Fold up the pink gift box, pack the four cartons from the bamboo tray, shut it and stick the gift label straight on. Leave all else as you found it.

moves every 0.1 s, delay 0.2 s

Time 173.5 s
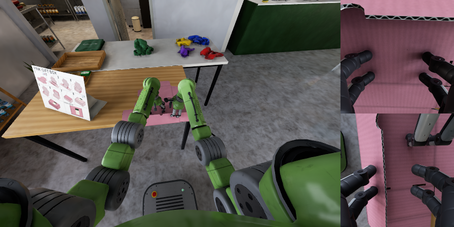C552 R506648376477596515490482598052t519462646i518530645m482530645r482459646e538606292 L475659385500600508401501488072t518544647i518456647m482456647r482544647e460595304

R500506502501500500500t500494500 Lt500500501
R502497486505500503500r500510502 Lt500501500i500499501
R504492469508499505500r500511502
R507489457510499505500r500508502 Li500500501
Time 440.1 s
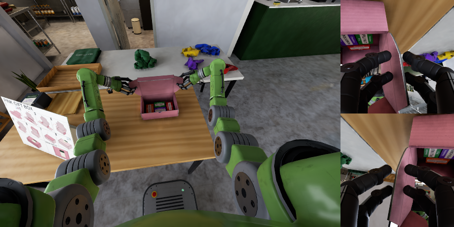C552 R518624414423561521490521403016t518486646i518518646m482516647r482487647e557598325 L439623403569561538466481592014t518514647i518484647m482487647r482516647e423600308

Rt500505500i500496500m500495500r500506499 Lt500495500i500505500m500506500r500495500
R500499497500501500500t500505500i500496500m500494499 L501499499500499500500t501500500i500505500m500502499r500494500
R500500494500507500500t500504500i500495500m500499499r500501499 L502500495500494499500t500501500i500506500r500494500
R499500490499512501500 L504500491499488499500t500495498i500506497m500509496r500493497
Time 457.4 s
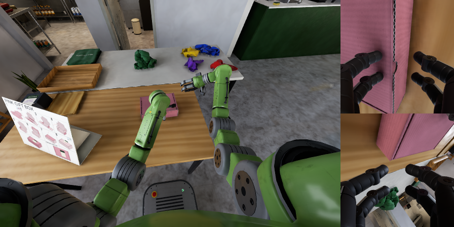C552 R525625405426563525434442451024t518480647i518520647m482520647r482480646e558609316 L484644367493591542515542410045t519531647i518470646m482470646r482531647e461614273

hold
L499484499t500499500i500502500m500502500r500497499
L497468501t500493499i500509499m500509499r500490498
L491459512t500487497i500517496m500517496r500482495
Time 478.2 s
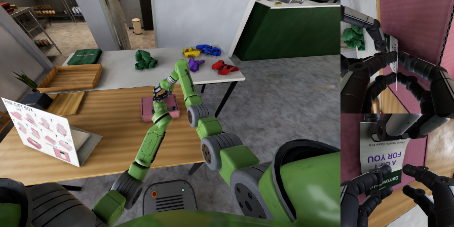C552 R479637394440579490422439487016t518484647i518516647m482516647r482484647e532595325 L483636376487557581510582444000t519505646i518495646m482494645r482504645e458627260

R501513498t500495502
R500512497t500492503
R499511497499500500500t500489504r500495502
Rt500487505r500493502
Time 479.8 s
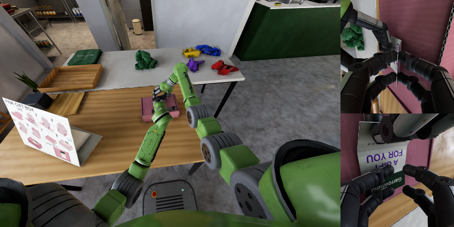C552 R478640396439579491422439487012t518488645i518516647m482516647r482487645e531596326 L483637377487557581510582443000t519508647i518494647m482493646r482507647e458627262

R500514497 L500498498t500509499i500489500m500489501r500510499
Rr500485504 L500497498t500512499i500488500m500489501r500513499
Rr500485504 L500497497t500510499r500512499
Rt499477505r500484504 Lt500506499
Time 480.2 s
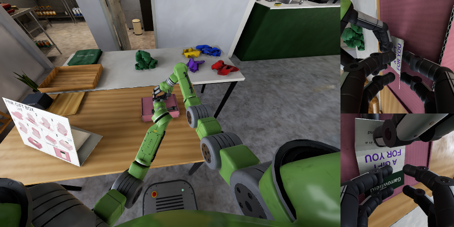C552 R478640396439579492422438487014t518486645i518516647m482516647r482486646e532596326 L483637377487557581510582444011t519515647i518488646m482488646r482514647e458627262

L501498495t500503499i500499500m500499500
Rr500483505 L501498493t500495499i500507498m500507498r500493498
L501497493t500487497i500515495m500515495r500483495
Rt499477505 L501497492t500480494i500524490m500524490r500473490
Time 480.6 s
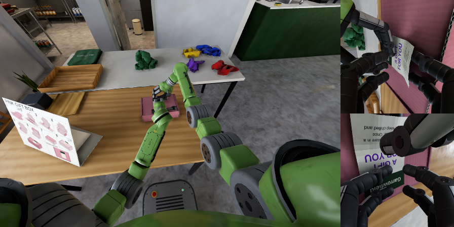C552 R478640395439579491422438488014t519486645i518516647m482516647r482486646e531596326 L483636377487557581510582444032t519527646i518479646m482480646r482525647e458627262

Rr500482505 L502496492t500483493i500520491m500520491r500476489
L502495491t500489496i500510497m500510497r500483493
R501514496r500481505 L502493491t500495499i500498504m500498503r500492497
Rr500480505 L502492490t500498500i500494505m500495504r500496498
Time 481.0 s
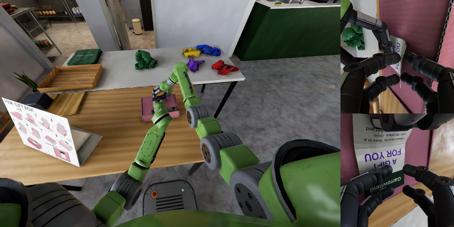C552 R478640395439579491422438487014t519486645i518516647m482516647r482487646e532596325 L483637375486557581510582444000t519514644i518500638m482500639r482512645e458627260

Rr500480505 L502494491t500505503i500484507m500483507r500505500
L501499494t500509502i500481505m500482505r500511502
Rr500481504 Lr500511502
Rt499480505
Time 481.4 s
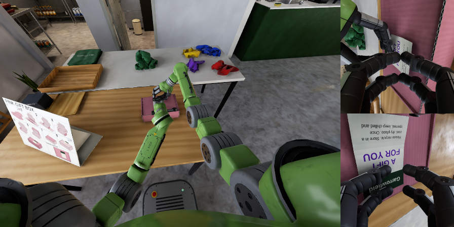C552 R477639396439579492422438487016t518484646i518516647m482516647r482485647e532596326 L484634373487557581510582444002t519513645i518495643m482494643r482510644e457627260

Rr500480504
Rt499481505
Lm500499500
Rt499482505
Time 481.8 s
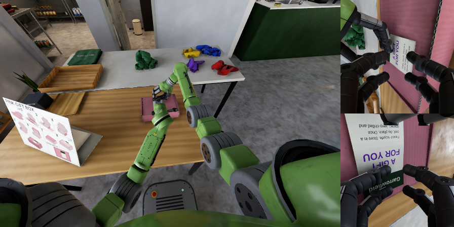C552 R477639396439579492422438487016t518484646i518516647m482516647r482485647e532596326 L484634372487557581510582444025t519521646i518480646m482480647r482520646e457627259

L500501501
Rt499482505r500479504 L501502502
L501502503
Rt499483505 L501501502
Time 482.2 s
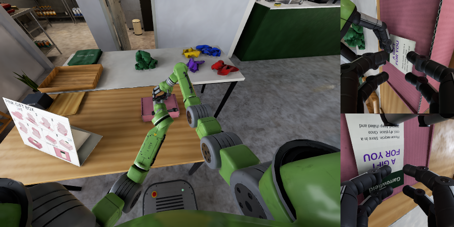C552 R477639396439579492422438487016t518484646i518516647m482516647r482485646e532596326 L484635372487557581510582444025t519521646i518479646m482479647r482521646e457627259

hold
Rt499483505r500478504
hold
Rt499484505 L500500497
Rr500477504 L501500491499500500500
L503500484497500500500
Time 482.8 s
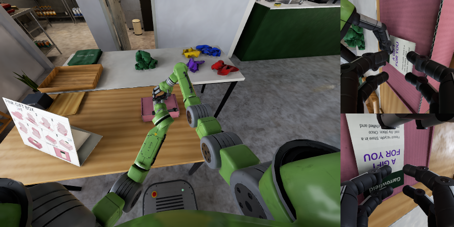C552 R477639396439579491422438487015t518485646i518516647m482516647r482485646e532596326 L484635373487557581510582444025t519521646i518479646m482479647r482521646e458627260

Rt499484505 L504500478495500499500
L505508473494500499500
Rr500476505 L506518470493500499500
L504529475492500499500
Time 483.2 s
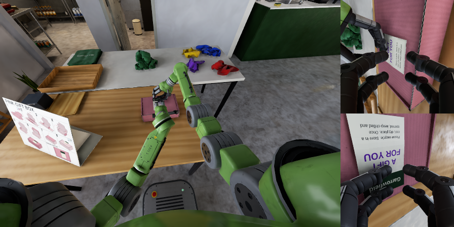C552 R478639396439579491423438486015t518485646i518516647m482516647r482485646e532595327 L485635366487560579510580441025t519521646i518479646m482479647r482521646e456627256

Rt499485505 L502536485493500499500
R502513497r500475504 L500532497495500499500
R502510497 L499522507496500499500
L498511512
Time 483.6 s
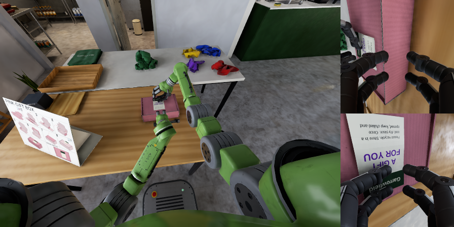C552 R478639396439579491423438486015t518485646i518516647m482516647r482485647e532595327 L487646355488568572511573433025t519521646i518479646m482479647r482521646e453628250

R502510497 L498504513
R503511492t500487504 L499500509
R504511484t500488503r500478504 L499499504
R506512477
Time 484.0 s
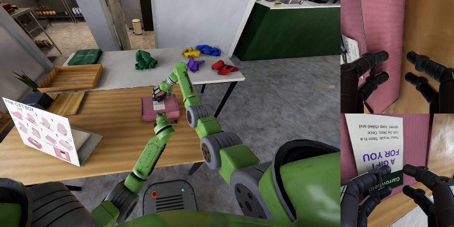C552 R478639395439579491422438487016t518484647i518516647m482516647r482483647e532595326 L487652359489571570512571430025t519521646i518479646m482479647r482521646e455629252

R506512475t501490502r500481504
R505512474r500482503 L500500501i500498501
R504512475t501492502r500483503 Li500497501
R504512475t501493502r500484503 Lm500497500
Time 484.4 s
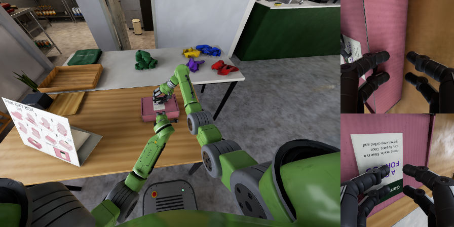C552 R479639389439579492422439486018t517482648i518516647m482516647r482480647e533603320 L486652359489570570512571430024t519521646i518481646m482480646r482521646e455629253

R504511476t501494501r500485503 Lm500497501
R504501483t501495501r500486503 Li500497501
R504488491t501495501 L500499501i500496501
R514478499501500500500t501498501r500488503 L500490497m500497501
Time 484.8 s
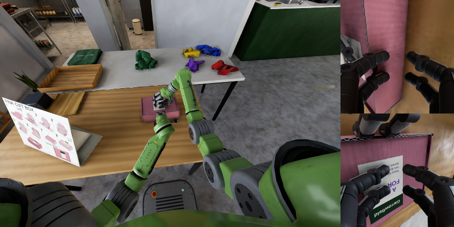C552 R480639380439579493422439486018t518482647i518516647m482516647r482480647e534609312 L486652360489570570512571431024t519521646i518480646m482480646r482521646e455629253

R529474503504500501500t500505499r500501500 L500478490
R538476504506499502500t499507498r500513497 L489470486498501498500m500499500
R542479504507499502500r500515496 L473469489497503496500i500501499m500501499
R542480505508500501500r500511497 L461470494496503496500
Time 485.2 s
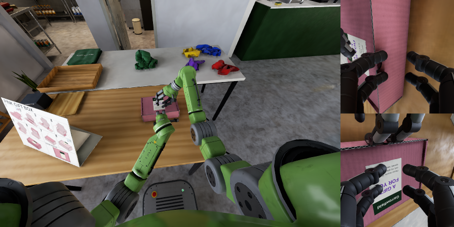C552 R487632378439579494422439485022t519478648i518516647m482516647r482468651e537607310 L486648357489571570512571430027t519521646i518477647m482477647r482521646e455628251

R541481506508500501500t500501500 L458473496495503496500i500502499
R538483506507500501500 L457474497495503495500i500501500m500501500
R533485505506500501500r500502500 L457474497495503495500
R527488503505500501500r500501500 L460475497495503495500
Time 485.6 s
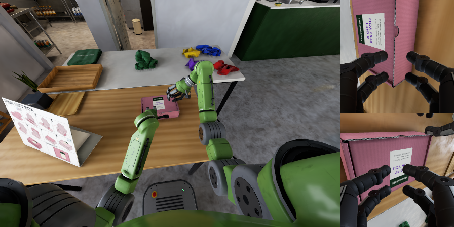C552 R505623381437578503424439478016t518484647i518516647m482516647r482482647e546606309 L472635355497575566513566426026t519521646i518478646m482479646r482521646e451625249

R521491502504500500500 L465478496496503496500
R512494501 L471482497497502497500
L478487498497501498500
L487492499498501499500
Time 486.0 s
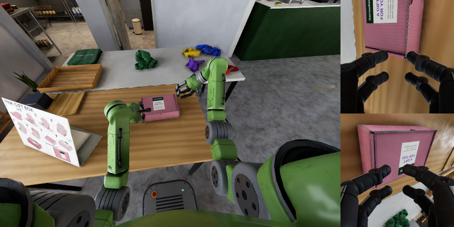C552 R517618383436577509424440473016t518484647i518516647m482516647r482484647e551604309 L455625353505579561513560421026t519521646i518479646m482479646r482521646e449619252

hold
hold
hold
hold
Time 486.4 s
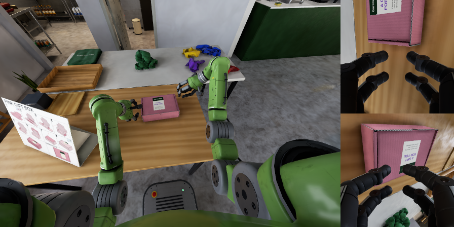C552 R518617383437577509424441473016t518484647i518516647m482516647r482484647e552604309 L449621353508581558513557419026t519521646i518479646m482479646r482521646e448616255

hold
hold
L500499498
L500499497
hold
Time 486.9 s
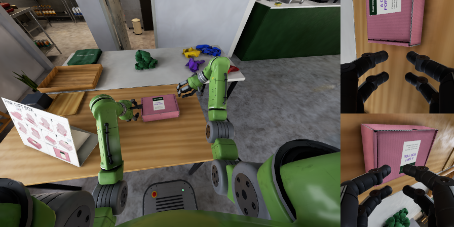C552 R518617383437577509424441473016t518484647i518516647m482516647r482484647e552604309 L449621353508581558513557419026t519521646i518479646m482479646r482521646e448617255

hold
hold
hold
hold
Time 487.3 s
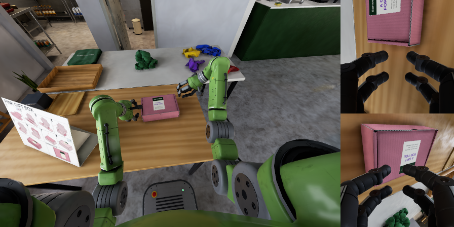C552 R518617383437577509424441473016t518484647i518516647m482516647r482484647e552604309 L449621353508581559513557419026t519521646i518479646m482479646r482521646e448616254

hold
hold
hold
hold
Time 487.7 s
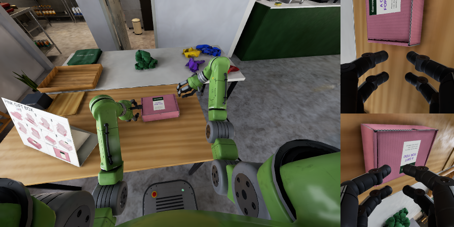C552 R518617383437577509424441473016t518484647i518516647m482516647r482484647e552604309 L449621353508581558513557419026t519521646i518479646m482479646r482521646e448616254

hold
hold
hold
hold
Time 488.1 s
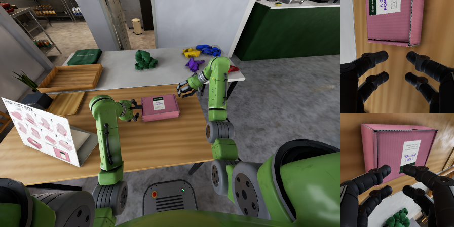C552 R518617383437577509424441473016t518484647i518516647m482516647r482484647e552604309 L449621353508581558513557419026t519521646i518479646m482479646r482521646e448616254

done
